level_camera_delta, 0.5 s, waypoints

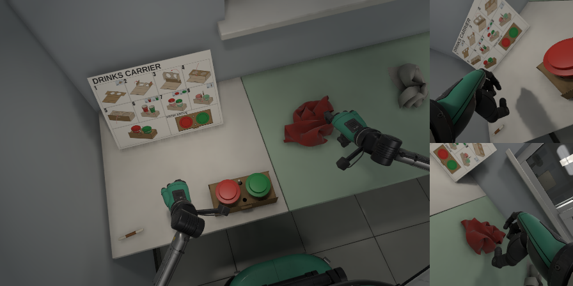R 333 858 435, 3 95 29, -47 -25 85, 31, tips 16 15 107, 16 78 108, 6 43 74, -10 40 66, -21 39 60. L -159 903 228, -24 97 -1, 23 5 -97, 11, tips 17 -29 106, 18 -66 108, 6 -43 74, -10 -40 66, -21 -39 59. Base. Camera 1035, -5 90 42, 100 5 0

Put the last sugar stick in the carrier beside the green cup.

R499500501500500500499t500500500i500500500m500500500r500500500l500500500 L377549448498489497499t500500500i499500500m500500499r500500500l500500500 B500500500
